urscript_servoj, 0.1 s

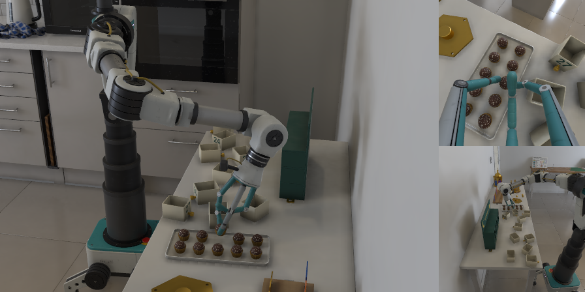R joints 76 68 -90 87 83 -101 -64, 440 -578 39, -40 -17 -90, 6 98 -21, 41, tips 0 -35 200, 3 2 198, 37 -21 137. Torso joints 355. Base. Camera 552 -1852 879, -9 90 -42, 100 10 0
servoj([1.3327, 1.1894, -1.5680, 1.5217, 1.4514, -1.7659, -1.1249])
rq_move(195)
set_thumb([0.000, -0.035, 0.200])
set_index([0.003, 0.002, 0.198])
set_middle([0.037, -0.021, 0.137])
set_torso([0.355])
set_base([0.000, 0.000, 0.0000])

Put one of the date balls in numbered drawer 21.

servoj([1.3781, 1.1830, -1.5313, 1.6139, 1.5154, -1.8505, -0.9978])
rq_move(198)
set_thumb([0.000, -0.030, 0.199])
set_index([0.001, -0.006, 0.195])
